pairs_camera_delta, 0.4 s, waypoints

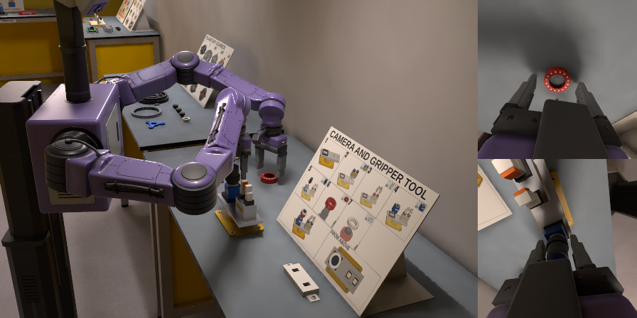R -18 50 1402, -1 92 40, -99 4 -13, 51. L 101 32 1638, -1 91 40, 71 29 -64, 80. Base. Camera 723, 1 -92 -40

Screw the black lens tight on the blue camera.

R: position x=+1 y=+1 z=+0 rotation rx=+0.1 ry=-9.4 rz=-4.0 grip=-9 | L: position x=+1 y=+0 z=+0 | base forward=+0 left=+0 turn_left=+0.0
